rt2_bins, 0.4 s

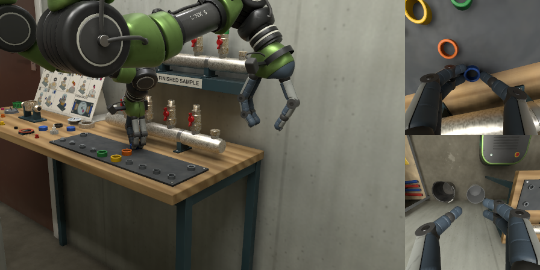R 378 -335 195, 0 0 -100, -8 100 0, 37, tips 0 -28 146, 12 27 147, -12 27 147. L 477 163 19, 0 0 -100, 36 93 0, 25, tips 0 22 145, 12 -20 147, -12 -20 146. Base. Camera -298 -688 375, 77 58 -28, 61 -79 3

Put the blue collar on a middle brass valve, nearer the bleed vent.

0 128 128 128 128 128 128 180 128 128 128 128 128 128 128 128 128 129 128 133 128 128 128 241 128 124 127 128 133 127 128 133 127 128 128 128
